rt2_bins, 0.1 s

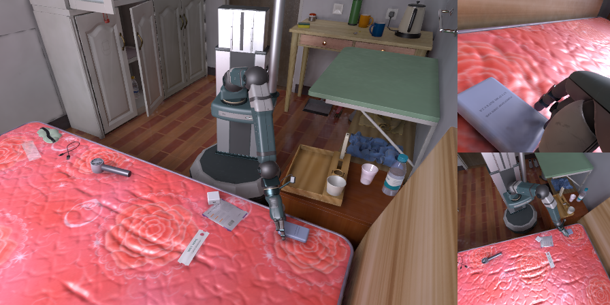R 620 356 -25, -3 34 -94, 100 9 0, 58, tips 15 -3 124, 15 96 125, 6 43 74. Base. Camera 1474 367 906, -79 -22 -57, -27 96 1

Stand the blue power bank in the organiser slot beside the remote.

0 128 128 128 128 128 128 124 128 128 128 128 128 128 128 128 128 128 128 128
